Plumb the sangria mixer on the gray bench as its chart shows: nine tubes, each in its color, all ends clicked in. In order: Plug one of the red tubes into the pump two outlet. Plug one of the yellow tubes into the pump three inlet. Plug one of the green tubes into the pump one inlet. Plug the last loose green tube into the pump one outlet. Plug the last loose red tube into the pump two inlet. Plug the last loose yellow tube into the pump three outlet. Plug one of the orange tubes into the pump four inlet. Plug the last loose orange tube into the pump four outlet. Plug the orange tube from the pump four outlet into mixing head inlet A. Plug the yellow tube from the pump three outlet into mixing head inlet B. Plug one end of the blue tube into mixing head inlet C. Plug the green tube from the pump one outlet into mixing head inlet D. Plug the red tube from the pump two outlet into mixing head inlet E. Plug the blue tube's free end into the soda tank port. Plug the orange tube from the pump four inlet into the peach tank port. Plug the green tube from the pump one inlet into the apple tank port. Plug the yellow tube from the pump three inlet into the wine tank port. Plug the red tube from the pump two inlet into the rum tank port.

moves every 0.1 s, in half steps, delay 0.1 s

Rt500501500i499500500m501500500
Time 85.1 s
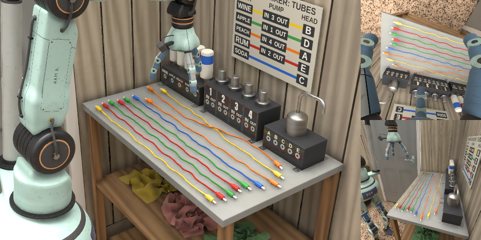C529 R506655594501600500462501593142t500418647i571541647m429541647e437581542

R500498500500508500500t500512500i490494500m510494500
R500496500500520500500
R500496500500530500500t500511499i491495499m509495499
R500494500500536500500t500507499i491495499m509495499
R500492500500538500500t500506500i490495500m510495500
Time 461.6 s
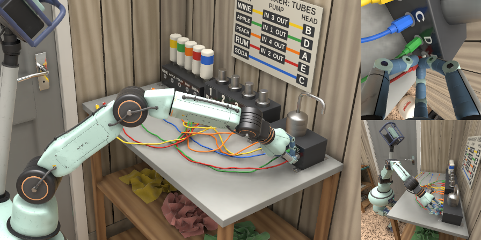C529 R596732614564568537576452457003t500487644i503502642m489506645e469679596

R504502499517500512500
R502502500510500506500i498499499
hold
R502500501
hold
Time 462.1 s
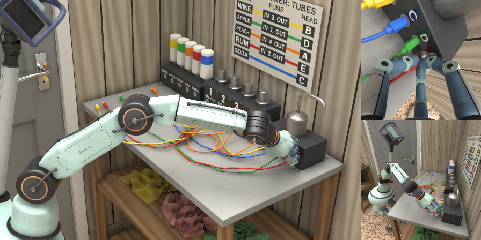C529 R597732614558568544579463452003t500487644i503502642m489506645e473684593

hold
R500502500t500504498m506496497
R498500499t500501500i499500500m502499500
R497500497t500499500i501501500m499500500
R493500496500502500500t500497500i502501500m498501500
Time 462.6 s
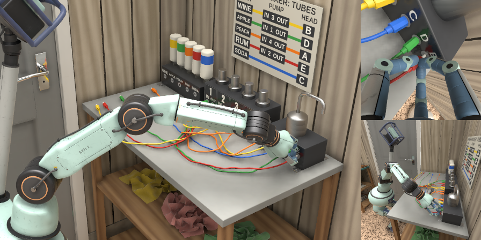C529 R596732613558568544580463452003t500487645i502502642m489507646e473684593

R488500491500504500500
R481500488500504500500t500499500i507504501m498501500
R478502487500506502500t500499501i509505503m498501501
R481502488t500498502i509505504m498501501
R488502493500502500500i507504504m498501501
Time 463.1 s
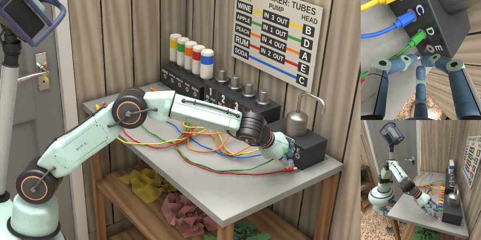C529 R592733611560568542578464449012t500484645i510506643m486508646e469679593

Rt500498501
Ri503501501
hold
Rt500496500i504502500m497502500
R504504499500496500500
R508510498500492500500m497502500
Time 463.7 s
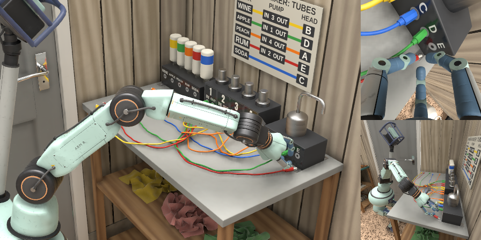C529 R591733610560568542578463449022t500480646i517509646m484509646e468677593

R508514498500490500500
R506514501500490500500
R507516503
R507520503
R502520501
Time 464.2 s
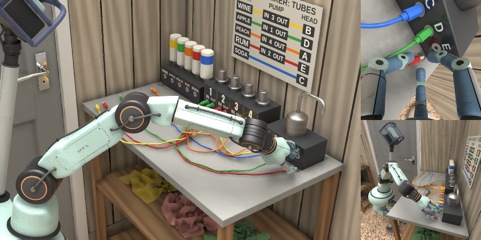C529 R593737610557568546581464454026t500478646i519510646m482511646e472682592

R500520500
R500514500
R502510500
R501504498500504500500
R503502493500510500500
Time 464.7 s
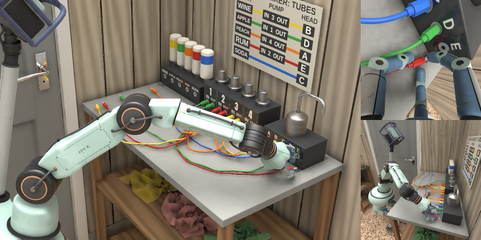C529 R593741610557568546581464454026t500478646i519510646m482511646e473683592

R505500487500518500500
R508500482500524500500
R508500480500528500500
R508500482500528500500
R507500484500524500500
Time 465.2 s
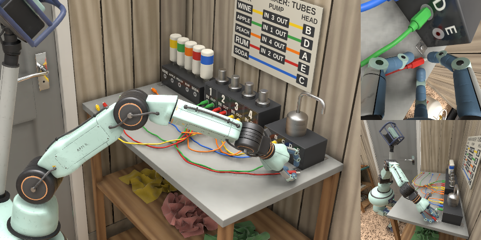C529 R595741605565568534570464439027t500478646i519510646m482511646e470680593

R506500488500518500500
R503502495498510500500
R500502502
R499502504
R499502502
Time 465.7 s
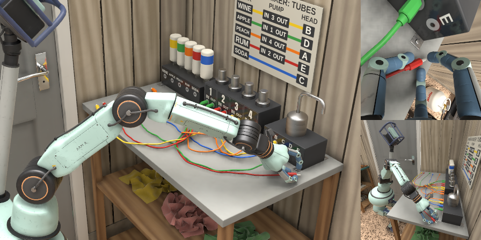C529 R596741604568568526563464432026t500478646i519510646m482511646e469679595

R500502502
R500502502
hold
Rt500499501
hold
R498500500500504500500
R498498500500508500500t500498501
R494498501500516500500
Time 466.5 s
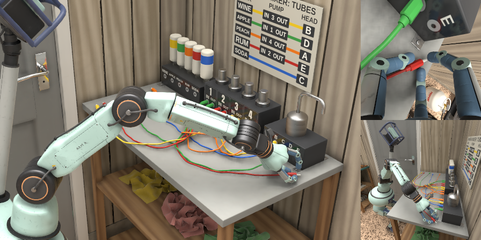C529 R596741604568568526562463431026t500480646i519510646m482511646e469678595

R492500500500522500500
R490500500500524500500
R492502500500522500500
R494504501500516500500
R498504500500510500500
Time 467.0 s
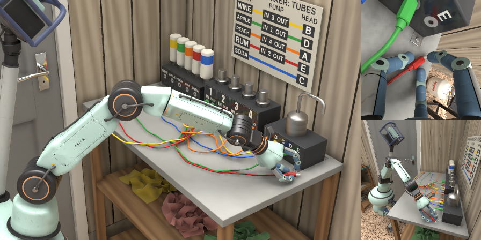C529 R594741604572568513549464421026t500479647i519510646m482511646e465675599

Rt500499500
R500504500t500499500
hold
hold
R498506500t500504500i492495500m508495500
R498508500
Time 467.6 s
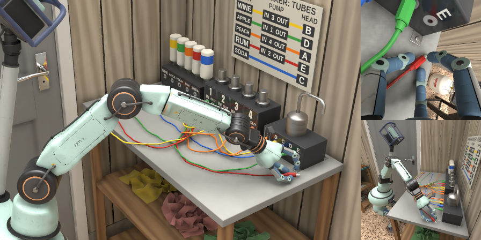C529 R594741604573568510545464418026t500480646i518510646m482511646e464674600

R498508500i496498500m504497500
R500508500t500499501i498499500
R502510500499500502500t500502499i496498498m505497497
Rt500505498i491495496m510494495
R501510498t500507497i489494494m512492494
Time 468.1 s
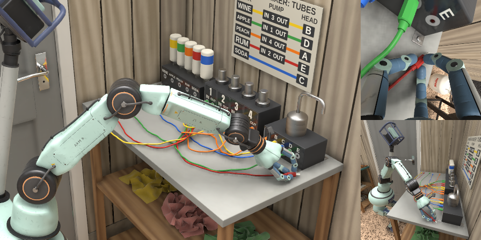C529 R593742604573568510545464418014t500484646i512507646m487508647e464674600

R501510498
Rm510492494
R500506500t500506498
R496498499
R488486501
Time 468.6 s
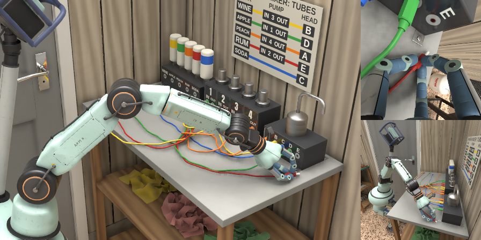C529 R593742604572568510545464419008t500486645i508504644m489509646e464674600

R478472501
R472464502t500504498i498499499m507494496
R476468502
R482476500
Ri499500500
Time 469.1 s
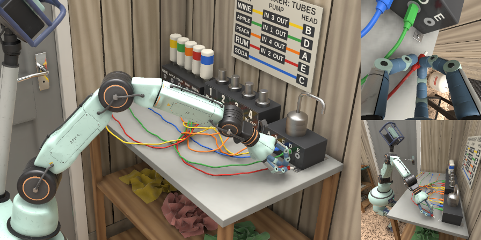C529 R587735604572568510545464419007t500485646i505503643m489509646e459669600

hold
R500500500
hold
hold
hold
R500500500502496500500
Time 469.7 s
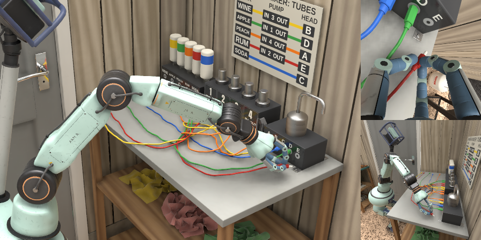C529 R587734604572569510545464419007t500485646i506503643m490509646e457668600

R500498502501490498500
R502496501503486497500
R502494501505482497500
R502494501507476494500
R505494503509472494500
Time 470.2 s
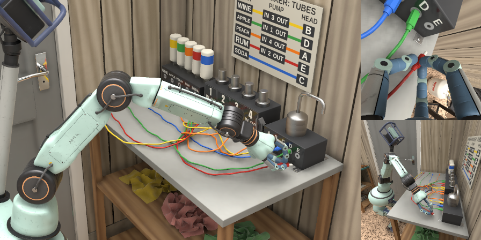C529 R587733605572567517551465422007t500485646i506503643m490509646e458668599

R509494504509470494500t500505498i498499499m507493496
R510494506511468493500t500506498i497498498m508492495
R510498508511470495500t500507497i496498497m509492494
R512500509509476496500i495498497
R513504513508482498500i497499498m507493495
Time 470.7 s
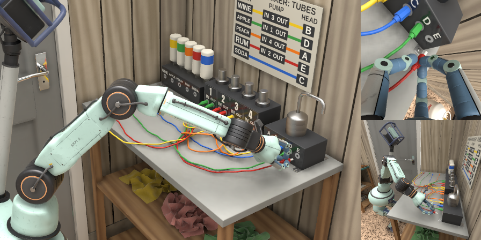C529 R589732607567561543570468437006t500485646i505502643m490508646e463673593

R513506513506488499500t500505498i499500500m505494497
hold
hold
hold
hold
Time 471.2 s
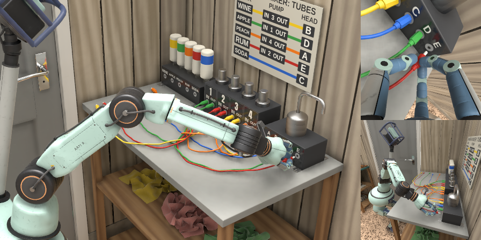C529 R591732610563558552576469442006t500485646i505502643m490509646e468677591

hold
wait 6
Rt500506497i500499500m504493497
hold
R505500503500498500500
R514502509500494500500
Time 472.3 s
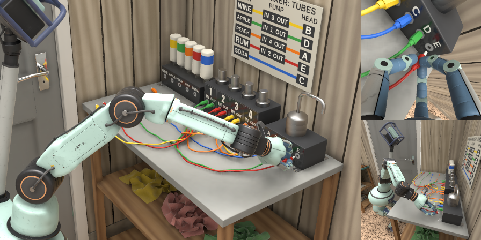C529 R591732610563558552576469442007t500485646i505502643m490508646e468677591

R519504512495494497500
R515502511486496491500
R507500511480498486500
R504498509478500483500
R504500507485500489500
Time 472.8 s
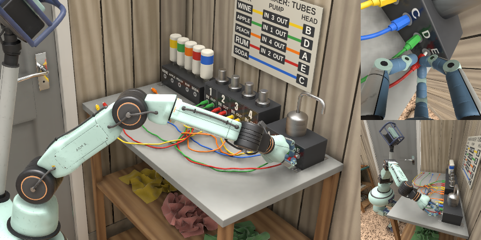C529 R595733612565559548575458449007t500485646i506502643m490508646e469679592

R507500503505500505500t500507497i498500499m506493496
R508502500522500517500t500508496i496499498m507492495
R510502498532500521500t500509496m508492495
R510502500534500523500
R508502500534500523500m509493495
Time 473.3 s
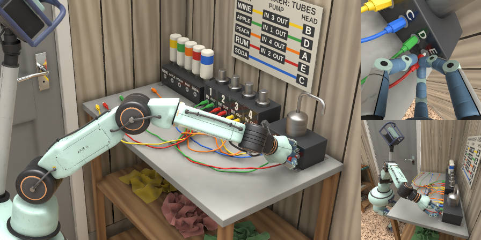C529 R596733612560558555578472444005t500486645i504501642m490507646e472682591

R506502501522500515500i498499499
R503502503500500498500
R502500508480500486500
R502500508478500485500
R501500506485500489500
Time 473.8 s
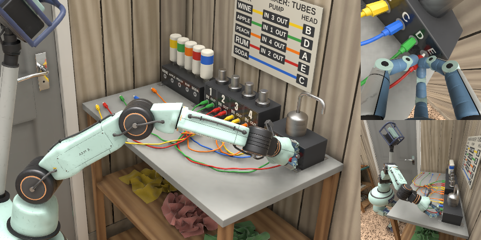C529 R596733613559558557579475444002t500487645i503501642m490507646e475686589

R501502506492500494500
R503502503
R503502503500500500500m509495495
hold
R500500502
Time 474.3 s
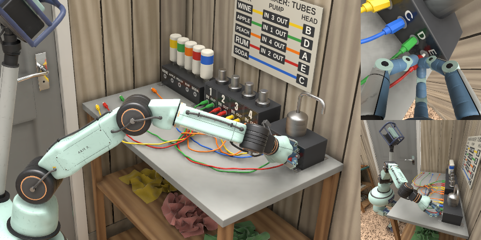C529 R596733613561558554578469445002t500487645i503501642m490507646e473683591

R498500499
R492500494
R488500491t500503499i501500500m505496497
R486500491m505495497
R483500490i500501500
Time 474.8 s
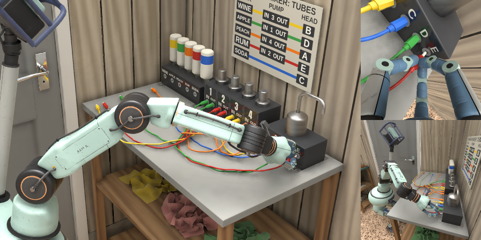C529 R595733612561558554578469445002t500487645i503501642m491508646e471681591

R480502486t500502499i503502502m502496499
R480504484
R482506486i502502502
hold
R498502499
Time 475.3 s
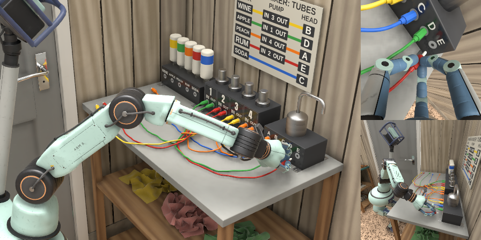C529 R589734608561558554578469445005t500487645i506503644m491508646e468677590

hold
hold
R491500496492500502500
R484504491484498504500
R484514491481498505500
R488526494481500505500
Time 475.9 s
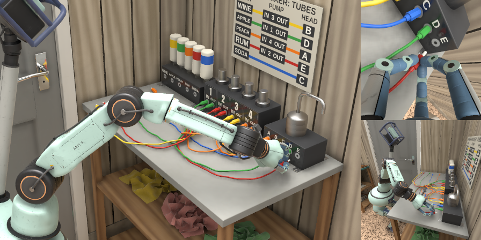C529 R587734607560562551578467447005t500487645i506504644m491508646e466676591

R494530499486500503500
R498526500492500502500
R500516500
R500506500
Rm503495498
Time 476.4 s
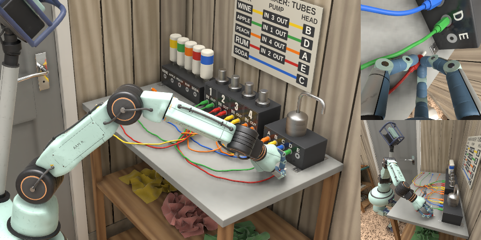C529 R586741606558568544579464451005t500487645i506504644m491508646e466675592

hold
Rt500502500m503496498
Rt500499500i503501501m500498499
Rt500496501i508505502m495501500
Rt500493500i512507502m491503500
Rm491504501
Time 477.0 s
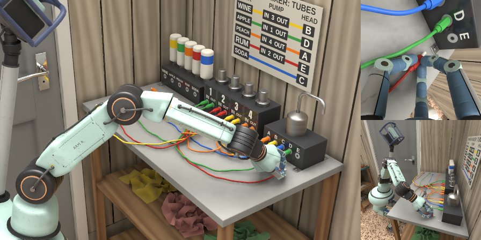C529 R586741606558568544579464451009t500484646i508505645m490507646e466675592

Rt500496500
hold
Rm499500500
hold
R500498500
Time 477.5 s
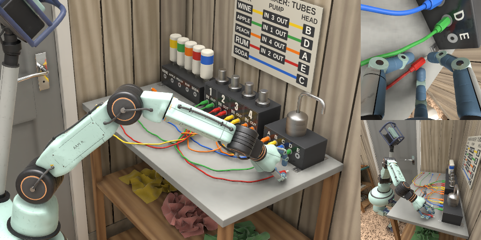C529 R586741606558568544579464451026t500479646i518511646m482511647e466675592

R500494500
R500488500
R498482499
R492480494500502500500
R485482489500504500500
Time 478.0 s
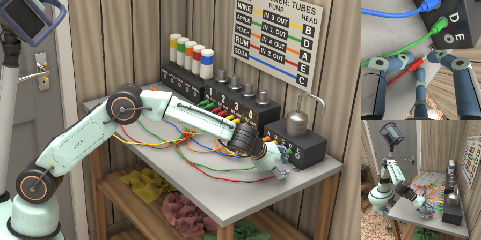C529 R586738606558568544579464451026t500479646i518511646m482511647e466675592

R480484486500506500500
R480486486500506500500
R488492493
hold
hold
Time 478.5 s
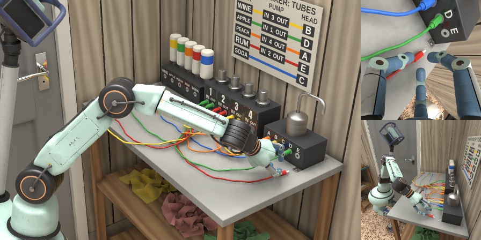C529 R581735603560568541577463448026t500479646i518511646m482511647e461670592

R505500503500504500500
R507502504500510500500
R512506506500516500500
R513510505500520500500
R516514507500518500500
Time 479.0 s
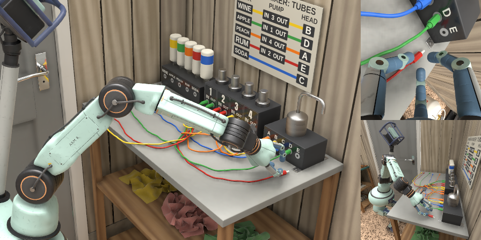C529 R583735604562568539575464444026t500479646i518511646m482511647e461670594

R514516507500512500500
R509520504500506500500
R504520501
R502520501
R500516500
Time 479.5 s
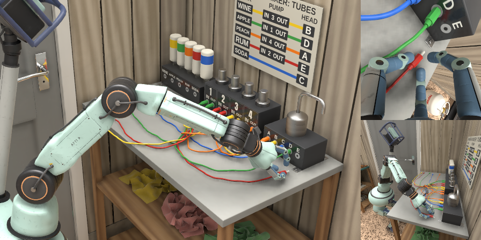C529 R586740605566568531568464436026t500479646i518511646m482511647e462671595

R498510500
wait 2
Rt500498501
Rt500504501i495497500m504497500
R502506500t500508501i492495500
R502508500t500504501i496498500
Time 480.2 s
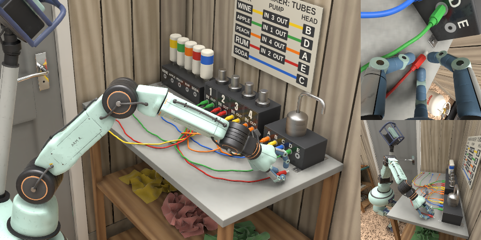C529 R586742605566568531568464436024t500481646i518510646m483511646e462672595

R502508500t500504500i496497500m504497500
Rt500502499i497498499m503497499
R502508500t500505498i493496497m507494497
R501510498t500509496i489494494m511492494
hold
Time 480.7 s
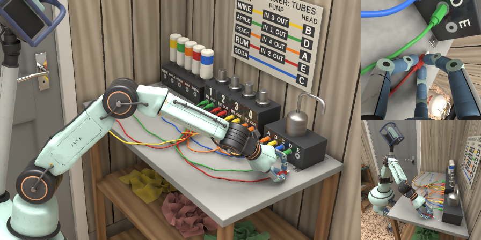C529 R586742605566568531568464436011t500487646i510506646m487510647e463672595

Rm510491494
hold
R500506498
R495496497
R490486492
R481472490t500507497i496497498m509492495
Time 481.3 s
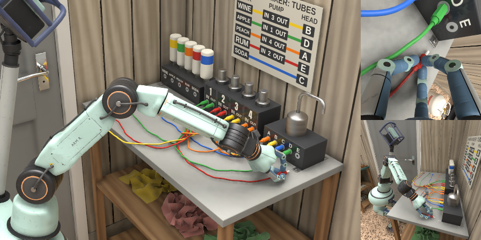C529 R586742605566568531568464436007t500488646i507504644m488510647e462672595

R475464489t500505498i499499500m507493496
R477468489
R484478491i499499499
R493488496t500506497
hold
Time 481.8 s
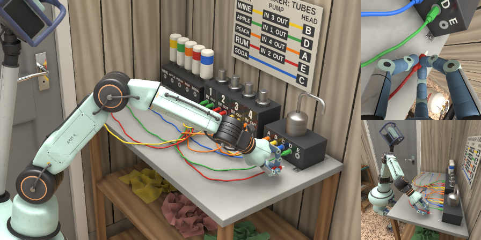C529 R580735602566568531568464436007t500487646i506503644m488510647e456667595

hold
hold
R508492506504494499500
R519486512510488498500
R534488521516486498500
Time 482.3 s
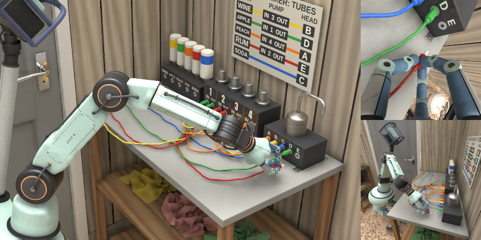C529 R581733603566568533569464437007t500488646i506503643m488510647e457667595

R544496529518486498500
R539502528514488499500
R530504522t500507497i497498499m509492495
R515502513504498499500t500506497i498499499m508493495
Rm507493496
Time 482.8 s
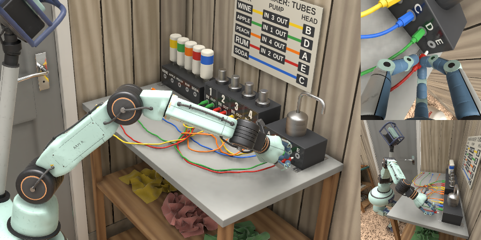C529 R590732609562563547575471441007t500488646i506503643m488510647e467676592

hold
R500498500500500498500
hold
hold
hold
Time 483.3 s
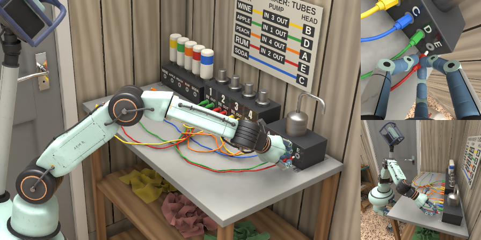C529 R591732610562562548575471441007t500488646i506503643m488510647e467676592

hold
R506502501512498509500
R513502501525496519500
R516504500530496522500m508494495
R515502503530498522500t500507497m510493495
R513502503532498521500t500508496i497498498m511492494
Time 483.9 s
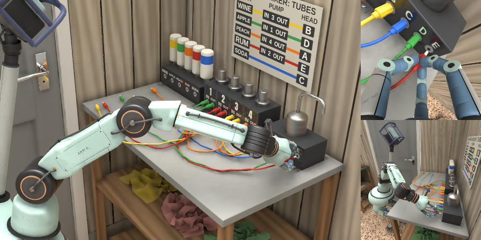C529 R593733611553560560578491439007t500488646i506503643m488510647e473683588

R513502501531498519500t500509496i496497498
R512502499524500515500
R509502502515500511500i496498498
R503500505497500497500t500507497i498499499m509493495
R500500508480500484500t500508496i497498498m510492494
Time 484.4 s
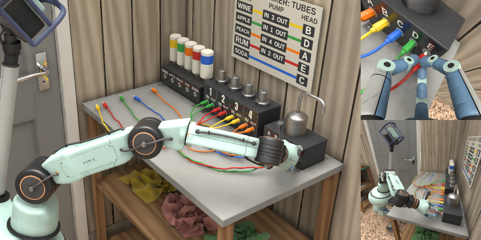C529 R595733611545554571578515439006t500488646i505503643m488510647e481697582

R498498509470500478500m511491493
R500500508468500477500
R500500508466500477500
R498500509466500477500
R498500509468500477500
